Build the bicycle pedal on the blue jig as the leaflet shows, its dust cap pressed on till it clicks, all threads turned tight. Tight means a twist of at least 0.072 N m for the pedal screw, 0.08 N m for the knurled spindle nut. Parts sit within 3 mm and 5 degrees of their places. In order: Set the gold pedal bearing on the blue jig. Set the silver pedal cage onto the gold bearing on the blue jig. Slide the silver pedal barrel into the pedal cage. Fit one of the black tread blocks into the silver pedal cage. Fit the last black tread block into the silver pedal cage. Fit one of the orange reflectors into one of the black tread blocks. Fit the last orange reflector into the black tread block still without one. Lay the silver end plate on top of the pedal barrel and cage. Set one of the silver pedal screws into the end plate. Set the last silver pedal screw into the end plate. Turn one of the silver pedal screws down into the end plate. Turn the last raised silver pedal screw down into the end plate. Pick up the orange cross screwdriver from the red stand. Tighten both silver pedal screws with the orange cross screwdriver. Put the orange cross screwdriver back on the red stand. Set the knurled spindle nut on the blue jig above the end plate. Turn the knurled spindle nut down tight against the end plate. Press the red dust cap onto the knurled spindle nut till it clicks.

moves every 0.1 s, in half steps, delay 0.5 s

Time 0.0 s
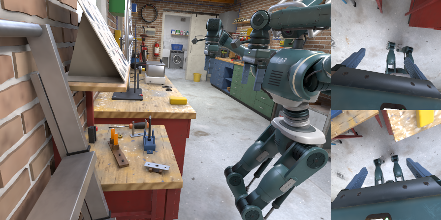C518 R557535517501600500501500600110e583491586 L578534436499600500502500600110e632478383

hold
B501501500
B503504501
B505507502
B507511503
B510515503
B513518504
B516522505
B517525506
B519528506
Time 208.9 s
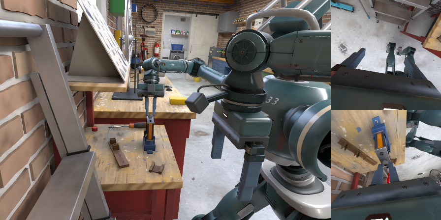C518 R490575453501588453600499500017e543531529 L533556333499600500487500599110e593500288

R497500503499594499500
R497500503499586499500
R499500501497570500500
R499500501497546500500
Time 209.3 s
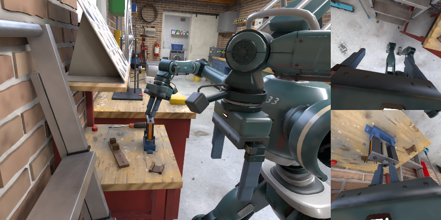C518 R489575454470589465575499434017e550532533 L532556333499600500487500599110e593500288

hold
R499500499
R499500499499502499500
hold
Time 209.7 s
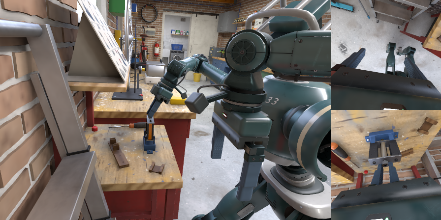C518 R489575454455589491519500402017e545526529 L532556333499600500487500599110e593500288

hold
R499500499499500501510
hold
hold
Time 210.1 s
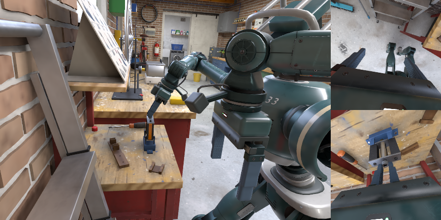C518 R489575455454589497506499400017e542523526 L532556333499600500487500599110e593500288

hold
R500500500504492496500e501492499
R501500499510480490500
R503500500517464483500
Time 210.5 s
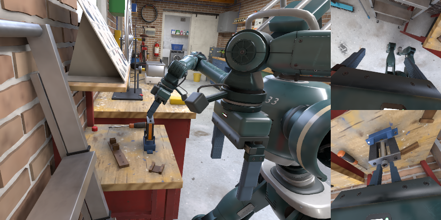C518 R489575454454589497505499400027e541523526 L532556333499600500487500599110e593500288

R503500500523446475500 L500500500
R503502500524434471500
R503502500523428469500e479486478
R504504501520426469500
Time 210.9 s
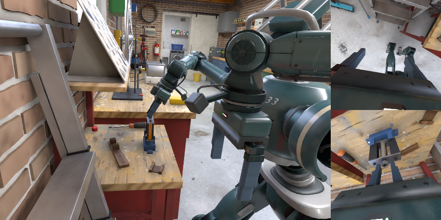C518 R489575455456590497509501400027e541522526 L532556333499600500487500599110e593500288

R503504500515424469500
R503508500509434472500
R503506500505450479500
R503504500502468487500
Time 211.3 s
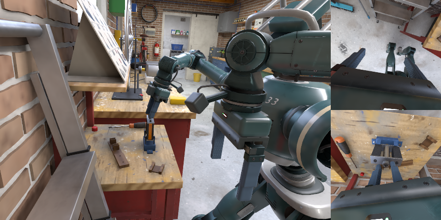C518 R489576455474597497549511414027e539521523 L532556333499600500487500599110e593500288

hold
R500500500501498499500
hold
hold
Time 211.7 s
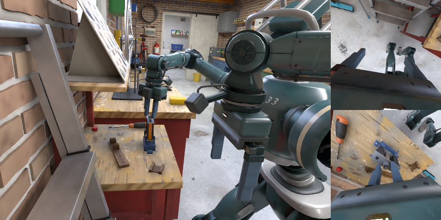C518 R490577455497600499586502449027e533520518 L532556333499600500487500599110e593500288

R499500501500452500496
R499500501501402501500e497506500
R500500500501382501500
R500500500500380500500
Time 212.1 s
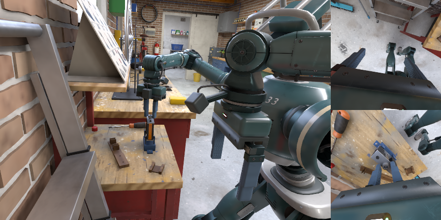C518 R490577455501600500591499458027e532520517 L532556333499600500487500599110e593500288

R500500500500382500500e497508500
R500500500500380500500
R501500499500378500500
R500500500500380500500
